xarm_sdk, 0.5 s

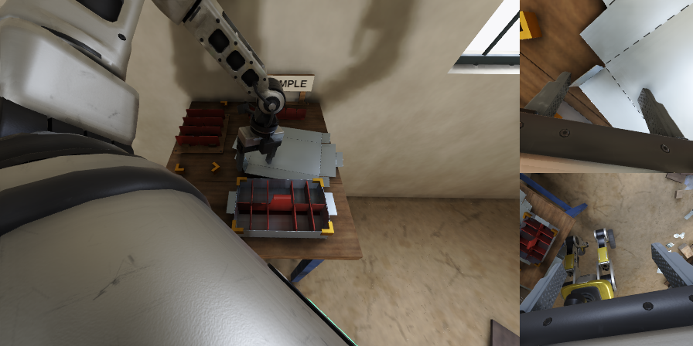R 337 -209 459, 0 0 -100, 0 -100 0, 110. L 351 304 23, -19 7 -98, 91 -36 -20, 88. Base. Head 42 54. Camera 93 48 464, 44 40 -81, 67 -74 0
right.set_servo_cartesian([336.7, -208.8, 458.5, -179.9, -0.1, 0.0])
right.set_gripper_position(850)
left.set_servo_cartesian([350.6, 303.9, 22.8, -168.2, 0.0, 68.5])
left.set_gripper_position(677)
base.move(0.0, 0.0, 0.0)
head.move(42.3, 53.8)

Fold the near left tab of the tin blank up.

right.set_servo_cartesian([338.0, -207.8, 458.5, -179.9, 0.0, 0.0])
left.set_servo_cartesian([351.7, 300.7, 17.6, -164.7, 0.1, 72.3])
left.set_gripper_position(634)
base.move(-0.1, 0.1, 0.0)
